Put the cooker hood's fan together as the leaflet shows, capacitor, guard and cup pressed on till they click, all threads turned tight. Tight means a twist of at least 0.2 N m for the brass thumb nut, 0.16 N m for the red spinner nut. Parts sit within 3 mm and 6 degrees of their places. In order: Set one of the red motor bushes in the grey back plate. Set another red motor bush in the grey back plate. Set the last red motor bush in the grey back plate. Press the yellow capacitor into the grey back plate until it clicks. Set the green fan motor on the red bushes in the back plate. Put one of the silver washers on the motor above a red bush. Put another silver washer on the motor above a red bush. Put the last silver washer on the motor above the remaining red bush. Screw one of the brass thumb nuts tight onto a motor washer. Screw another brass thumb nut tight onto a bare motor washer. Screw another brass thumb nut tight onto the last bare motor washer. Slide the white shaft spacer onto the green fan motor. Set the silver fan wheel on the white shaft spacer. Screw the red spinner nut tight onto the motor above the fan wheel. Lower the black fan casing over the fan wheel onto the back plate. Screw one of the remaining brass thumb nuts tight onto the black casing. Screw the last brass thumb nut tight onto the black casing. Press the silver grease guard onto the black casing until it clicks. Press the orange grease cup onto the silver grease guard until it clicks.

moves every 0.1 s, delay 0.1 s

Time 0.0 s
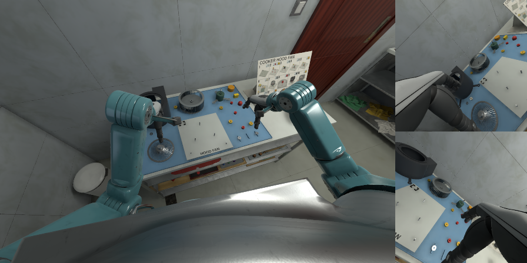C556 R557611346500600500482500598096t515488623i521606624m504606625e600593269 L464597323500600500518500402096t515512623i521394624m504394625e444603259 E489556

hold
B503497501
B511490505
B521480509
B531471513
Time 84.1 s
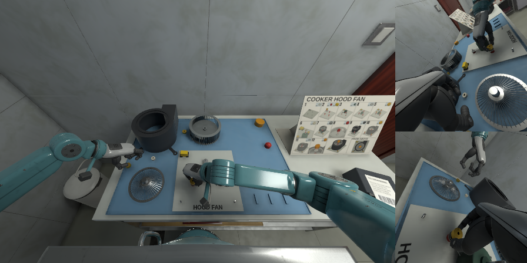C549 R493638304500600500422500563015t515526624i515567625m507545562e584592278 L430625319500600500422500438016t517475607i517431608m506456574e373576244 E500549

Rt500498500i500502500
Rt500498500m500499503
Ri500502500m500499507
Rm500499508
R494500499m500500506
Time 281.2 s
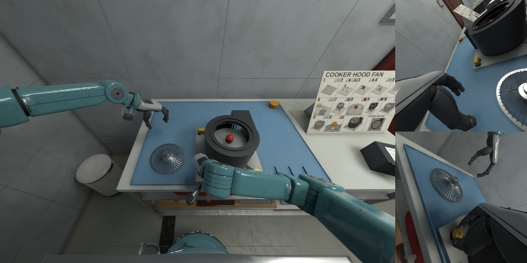C549 R504625308516599507461500592008t513530623i518562625m507545563e577594277 L453607359500600500422500438060t515491624i524416625m507416625e392538291 E500549

R500500500500507500500
R500500500500500500500
R500500500500497500500t514529487
hold
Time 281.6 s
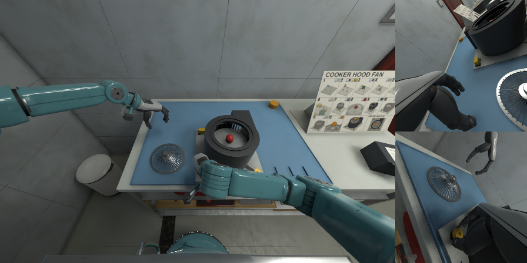C549 R504625308516599506464500593008t514530623i518562625m507545563e576595277 L453607359500600500422500438060t515491624i524416625m507416625e392538291 E500549

hold
hold
Rt512525490i502477490 L502495496t500498500i500502500m500501500
R500499500t505511497i500490497 L504491489500499500500t500492500i500508500m500507500
Rt499500500i501500500 L509493475500498500500m500508500
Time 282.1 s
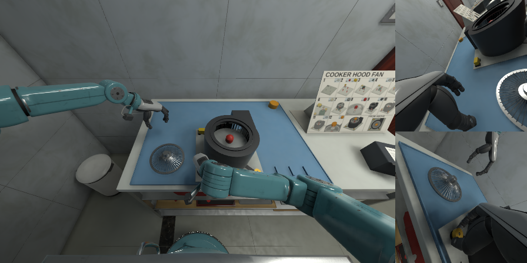C549 R504625308516599506464500593009t515530623i517562625m507545563e576595277 L453606359500600500422500438059t515491624i524417625m507417625e391537291 E500549

R500498500t500499500i501501500 L514499461500497500500t501491500i500504500m500504500
Rt501499500i501502500 L518506451500496500500t500499500i500501500m500501500
R500498500t501499500i500502500 L519513448500495500500t500497500i500504500m500504500
R500498500t500496500i500504500m500500501 L517518454499495500500i500502500m500502500
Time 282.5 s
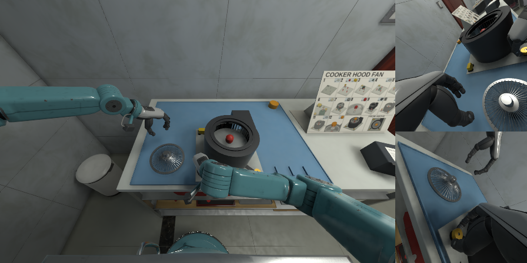C548 R504625308516599506464500593012t514528624i518565625m507545563e576595277 L458606344499600500424500434044t515482624i524423625m507423625e386533287 E500549

R500497500t501494500i499505500m500499505 L513520465t501484497i499507499m500507498
R500495500t501496500i498504500m500498507 L508517479500498499500t500499500i500502500m500502500
R500493500m499499507 L504512490t500496500i500503500m500503500e500507500
R500489500m499500506 L501507496t499505501i501499500m500499501
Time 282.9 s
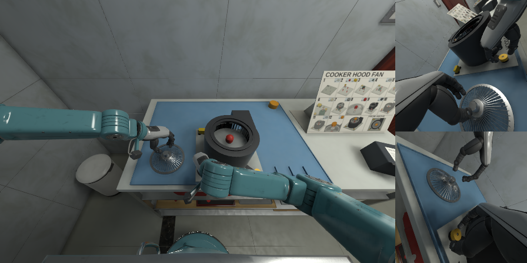C549 R504623308516599506464500593019t515523624i517570625m507544567e576595277 L464613328500600500428500431030t516473623i523429625m507429624e384538285 E500549

R500483500
R500470500 Li500499500
R502457501m500500501
R509448503500498500500i499500500m500500501e496477524
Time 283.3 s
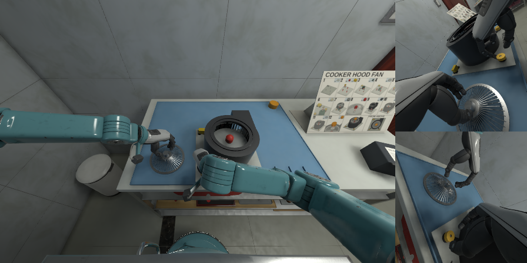C549 R504615308516599506464500593020t515522624i516571625m506544573e574593280 L464615327500600500428500430035t515478624i524428625m507428625e384539285 E500549

R518445506500497500500e514455535
R530450509499496501500e537440532
R540457512498495501500e554439515
R548466514498494502500e563455492
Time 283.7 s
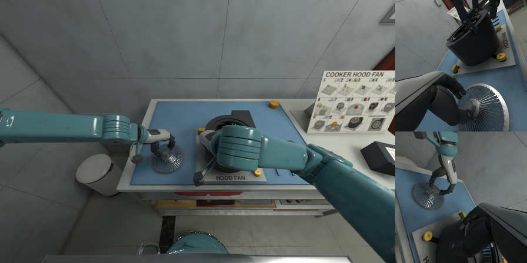C549 R513590311514599507460500591020t515522624i515571625m506543574e586569293 L464615327500600500428500430035t515478624i524428625m507428625e384538285 E500549

R554476516498493502500e565473473
R557486517498492502500e564483460
R558492518499492503500
R559498518499492503500
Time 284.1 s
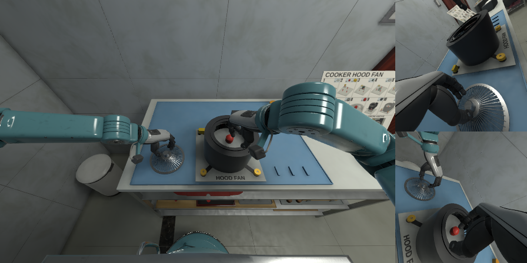C549 R536581318510599506450500586020t515522624i515571625m506543574e613560277 L464615327500600500428500430035t515478624i524428625m507428625e384539285 E500549

R559503518499492502500
R559508518498492502500
R559511518498492502500
R558513518499492502500
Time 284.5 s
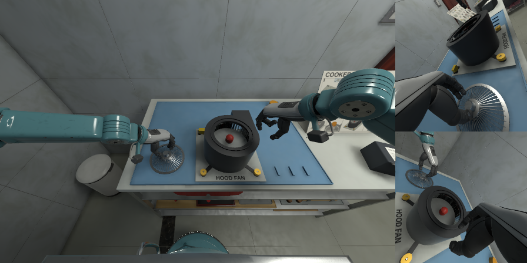C548 R558583324506600504441500581020t515522624i515571625m506543574e625555260 L464615327500600500428500431035t515478624i524428625m507428625e384539285 E500549

R557515518499492501500
R556519517499492501500
R555522517498492501500
R554525517498492501500
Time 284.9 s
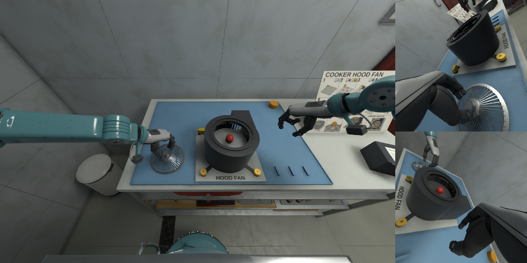C549 R583589332503600503432500573020t515522624i515571625m506543574e630550250 L464615327500600500428500430035t515478624i524428625m507428625e384539285 E500549

R550527516499492501500
R542527513499493501500
R533526510499495500500
R520521506
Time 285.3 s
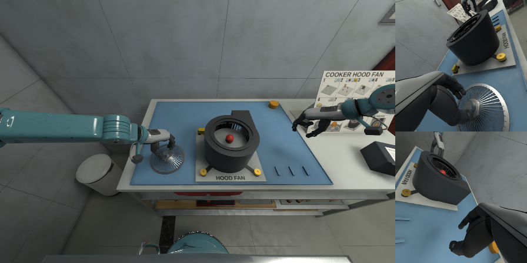C549 R606601338499600500423499564020t515522624i515571625m506543574e627557255 L464615327500600500428500430035t515478624i524428625m507428625e384539285 E500549

R509514503500499499500
R503507501
hold
hold
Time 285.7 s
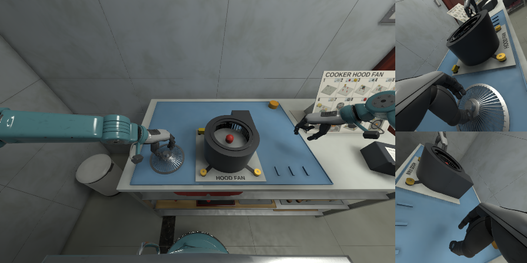C549 R610607340500600500422500563020t515522624i515571625m506543574e626558256 L464615327500600500428500430035t515478624i524428625m507428625e384539285 E500549

hold
L500505501
L500510501t500498500i500501500m500502500
R500500500 L500511501t500496500i500504500m500505500
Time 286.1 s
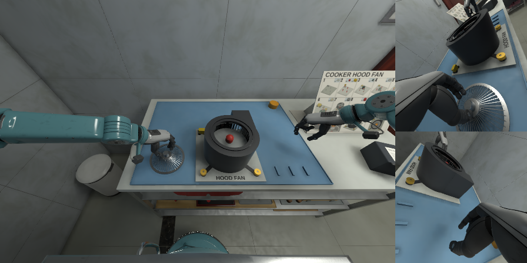C548 R610607340500600500422500563020t515522624i515571625m506543574e626558256 L464616328500600500428500430035t515478624i524428625m507428625e384539285 E500549

L500509501t500496500
L500507500t500496500i500504500m500505500
L500505500t500497500i500504500m500505500
L500503500t500497500m500505500
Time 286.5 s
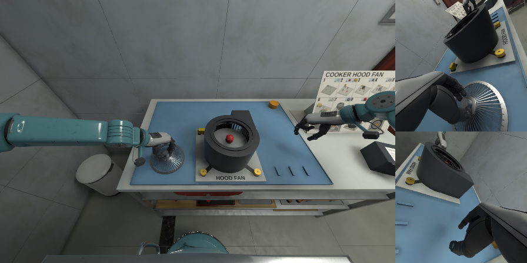C549 R610607340500600500422500563020t515522624i515571625m506543574e626558256 L464620328500600500428500430024t515473624i524433625m507435625e385542286 E500549

L500502500t500497500i500504500m500505500
Lt500496500i500504500m500505500
Lt500501500m500499500
Li500504500m500499500
Li500504500
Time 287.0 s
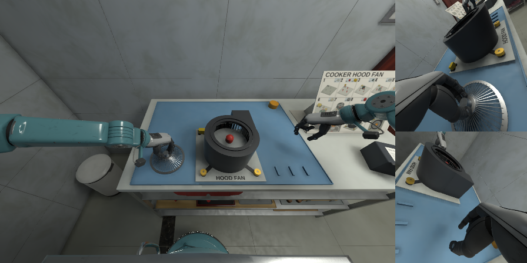C548 R610607340500600500422500563020t515522624i515571625m506543574e626558256 L464621328500600500428500430020t515472624i524438625m507437626e385542286 E500549

Lt500495499i500501500m500503499
Lt501485496i499503498m499507497
L500499500i499504498
L500493500t502485496i499506498m500507497
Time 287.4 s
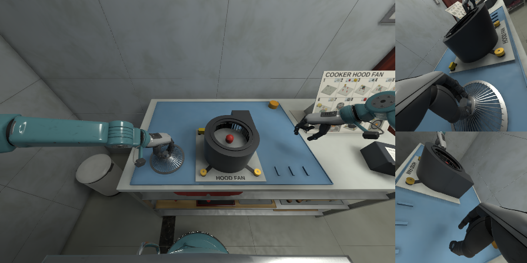C549 R610607340500600500422500563020t515522624i515571625m506543574e626558256 L464621328500600500428500430016t515470624i524439625m506439625e385542286 E500549

L500483500t502483495i499508498m500508497
L502467500t502482494i499509497m500509496
L506453501t501481494i498509497m499510496
L516446502t502478492i498511496m499511495e507467504
